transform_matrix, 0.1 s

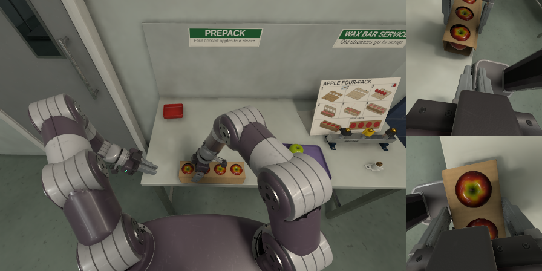R 403 38 56, 0 33 -94, 100 -1 -1, 91. L 369 214 124, -8 -77 -64, -99 2 10, 13. Base. Head 0 53. Camera 17 2 843, 60 0 -80, 0 -100 0
right matrix: 0.017 1.000 -0.003 0.403 0.943 -0.015 0.331 0.038 0.331 -0.009 -0.943 0.056; gripper: 0.091
left matrix: 0.065 -0.995 -0.080 0.369 -0.640 0.019 -0.768 0.214 0.765 0.101 -0.636 0.124; gripper: 0.013
base: 0.000 0.000 0.000
head: 0.001 0.929

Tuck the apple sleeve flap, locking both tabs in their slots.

right matrix: 0.014 1.000 0.003 0.404 0.944 -0.014 0.331 0.039 0.331 -0.002 -0.944 0.057; gripper: 0.088
left matrix: 0.065 -0.995 -0.078 0.369 -0.641 0.018 -0.767 0.213 0.764 0.100 -0.637 0.124
head: 0.000 0.926
